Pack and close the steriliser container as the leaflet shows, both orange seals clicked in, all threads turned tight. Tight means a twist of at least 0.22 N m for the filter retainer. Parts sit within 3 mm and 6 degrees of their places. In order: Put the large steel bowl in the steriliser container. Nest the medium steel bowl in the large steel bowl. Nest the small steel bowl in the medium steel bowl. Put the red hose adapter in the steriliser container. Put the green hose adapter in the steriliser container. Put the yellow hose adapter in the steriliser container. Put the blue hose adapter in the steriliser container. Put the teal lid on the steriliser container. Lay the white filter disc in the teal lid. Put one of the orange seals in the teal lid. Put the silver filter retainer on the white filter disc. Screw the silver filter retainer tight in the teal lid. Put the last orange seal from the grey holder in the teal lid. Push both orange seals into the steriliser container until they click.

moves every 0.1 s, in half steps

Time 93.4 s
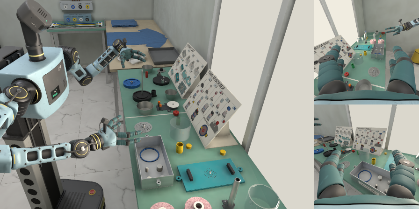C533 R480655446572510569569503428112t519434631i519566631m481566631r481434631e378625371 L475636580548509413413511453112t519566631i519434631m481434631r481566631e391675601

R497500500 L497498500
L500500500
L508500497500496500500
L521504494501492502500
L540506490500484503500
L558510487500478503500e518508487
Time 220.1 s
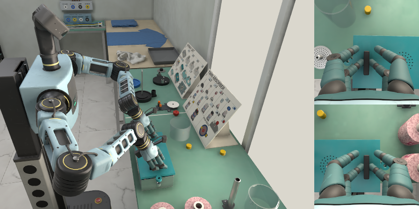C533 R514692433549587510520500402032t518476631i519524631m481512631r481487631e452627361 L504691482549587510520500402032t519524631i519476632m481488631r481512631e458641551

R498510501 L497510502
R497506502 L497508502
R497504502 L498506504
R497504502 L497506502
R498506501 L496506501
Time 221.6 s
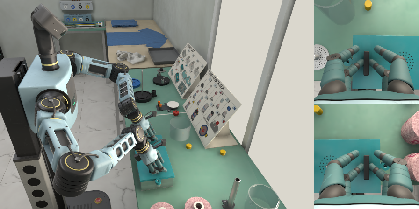C533 R514696433548587510521500402032t518476631i519524631m481512631r481488631e454629362 L504696482548587510521500402032t519524631i519476632m481488631r481512631e457643550

R500498500 L501498502
hold
hold
hold
Lm500505497r500495497
Lm500485499r500515499
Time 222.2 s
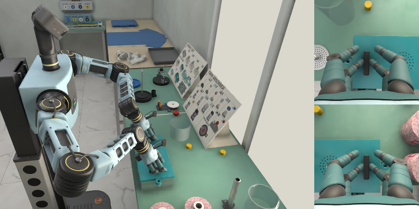C533 R514696433548587510520500402032t518476631i519524631m481512631r481488631e453629362 L504696482549587510521500402032t519524631i519476632m481487631r481513630e457643550

Lm500487498r500513498
Lm500486498r500514498
Lm500493500r500507500
Lm500499502r500501502
Lm500502502r500498502
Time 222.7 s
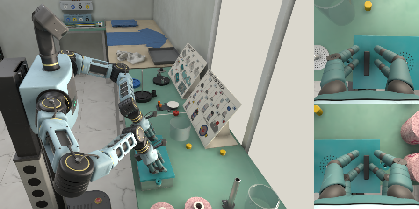C533 R514696433548587510520500402032t518476631i519524631m481512631r481488631e453629361 L504696482549587510521500402032t519524631i519476632m481473630r481527630e457643551

hold
hold
hold
Rm500513500r500488500 Lm500501500
Rm500514499r500486499 Lr500499500
Rm500513498r500488498
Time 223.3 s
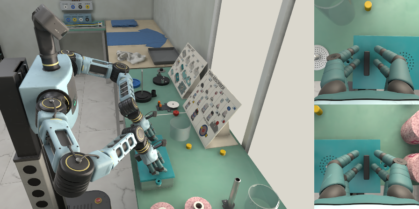C533 R514696433548587510520500402032t518476631i519524631m481518630r481481630e453629361 L504696482549587510521500402032t519524631i519476632m481476631r481524631e457643551

Rm500511499r500489499
Rm500503501r500497501
Rm500500502r500500502
Rm500497501r500503501
Rm500498501
hold
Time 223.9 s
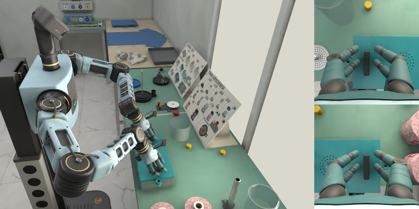C533 R514696433549587510521500402032t518476631i519524631m481525631r481475631e453629361 L504696482549587510521500402032t519524631i519476632m481476631r481524631e457643551

hold
R498474504t500488500i500512500m500513500r500488500 L497474502t500506499i500494499m500494500r500506500
R500452507t500476500i500524500m500528499r500476500 L496452511
R503444520496492505500t500475500i500526500m500527499r500474500 L493444540498498504500t500504500
R506452535493484510500m500517500r500482500 L487458577496494508500i500498500
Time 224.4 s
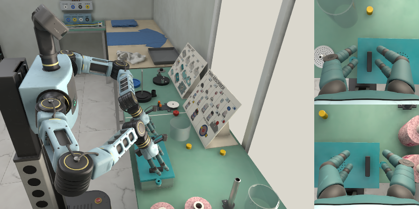C533 R514689434547588511523500403078t518452632i519546632m481549631r481454631e453627362 L504689486548587510521500402043t519530631i519471631m481471631r481529631e458640553

R511466554489474518500m500507500e558488541 L484472609494490512500
R515476566486468521500m500502500e569486553 L481484629495488514500e454498602
R515482574485464524500t500499500 L479492636495488514500
R515484574485464524500 L477494637495488514500
R514482572487464522500 L480492637495488514500
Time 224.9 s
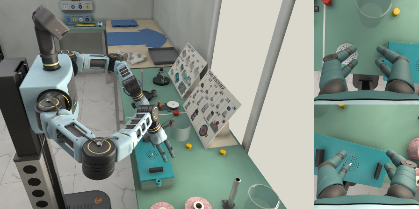C533 R518684449529595510547495412087t518448631i519552631m481552631r481448631e468625373 L500686514539592509529497404043t519530631i519470631m481470631r481530631e447638575

R514484572487464522500 L483492638495488516500
R515484574487464522500 L487494637495488516500
R517484572487466522500 L490494637494488515500
R517484572487466522500 L496494638495486514500
R514486569486466521500 L500492637495486514500
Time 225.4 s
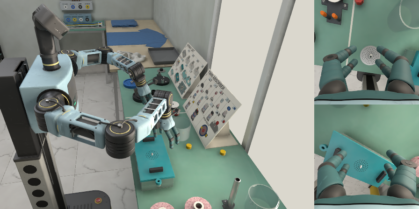C533 R521681465509600505569497428088t518448631i519552631m481552631r481448631e480623392 L498684544527596508538497408043t519530631i519470631m481470631r481530631e430635593

R511488559489470518500 L504492636495488514500
R507490547491478514500 L509492636495488514500
R505494526496486508500 L515492634495488514500
R500496510 L518492631495488514500
L520492630495488514500
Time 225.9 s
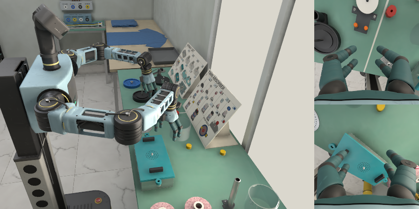C533 R523680473500600500579500438088t518448631i519552631m481552631r481448631e485623406 L501683574516599505547497412043t519530631i519470631m481470631r481530631e420631598

L522492630497488512500
L524494632497488512500
L524494632497488512500
L525492631497488512500
L524492626497488512500
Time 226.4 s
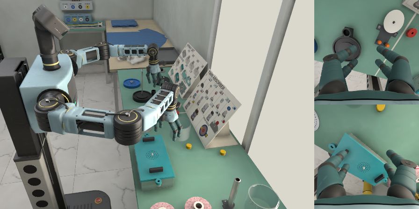C533 R523680473500600500579500438088t518448631i519552631m481552631r481448631e485623406 L506682604505600501555498416043t519530631i519470631m481470631r481530631e425630596

L520494607498490511500
L514494582499492508500
L507496547
hold
hold
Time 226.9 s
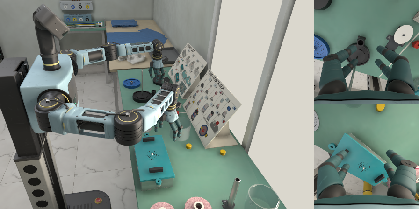C533 R523680473500600500579500438088t518448631i519552631m481552631r481448631e485623406 L509681619500600499559499419043t519530631i519470631m481470631r481530631e438627588

hold
hold
hold
hold
L498498494
R499500496 L496496491
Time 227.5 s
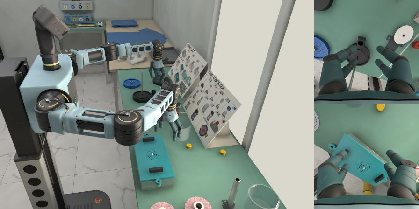C533 R523680473500600500579500438088t518448631i519552631m481552631r481448631e485623406 L509682618500600500559499419043t519530631i519470631m481470631r481530631e438627588

hold
R499500496
hold
hold
L498498497 B501502500
B502507500
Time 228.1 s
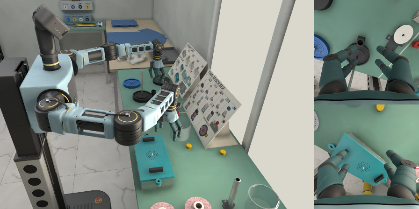C533 R523680473500600500579500438088t518448631i519552631m481552631r481448631e485623406 L509681618500600500559499419043t519530631i519470631m481470631r481530631e438628588

B505515500
B508523500
B511531500
B513538500
B515544500
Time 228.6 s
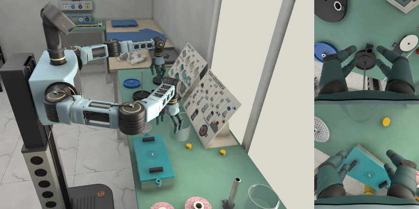C533 R525680489500600500579500438088t518448631i519552631m481552631r481448631e487623420 L511681634500600500559500419043t519530631i519470631m481470631r481530631e440627602

B516550500
R497498500 B518555500
B519559500
B521562500
B521564500
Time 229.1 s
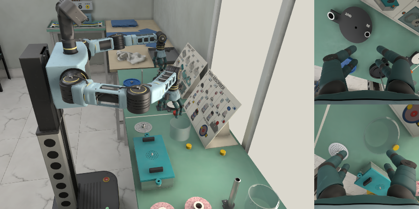C533 R529680521500600500579500438088t518448631i519552631m481552631r481448631e490623451 L515681667500600500559499419043t519530631i519470631m481470631r481530631e443627633

B522565500
B522565500
B522565500
B521563500
B520560500
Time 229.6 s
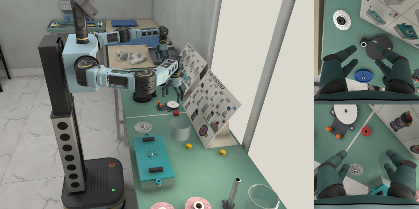C533 R533680558500600500579500438088t518448631i519552631m481552631r481448631e494623487 L519681703500600499559499419043t519530631i519470631m481470631r481530631e447627670

B519556500
B517551500
B515546500
B513540500
B511533500
